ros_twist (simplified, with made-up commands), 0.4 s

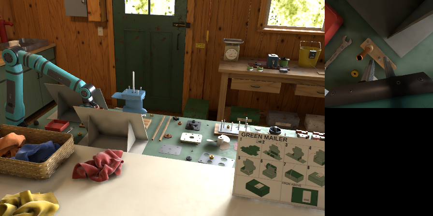R 665 -2 58, -8 4 -100, 50 86 0, 26. Base. Camera 1538 -1620 967, -19 89 -41, 97 22 2

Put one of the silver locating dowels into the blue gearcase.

twist: {linear: {x: 0.001, y: -0.002, z: -0.045}, angular: {x: 0.00, y: 0.00, z: 0.00}}
gripper: {position: 0.026}
cmd_vel: {linear: {x: 0.000, y: 0.000}, angular: {z: 0.000}}
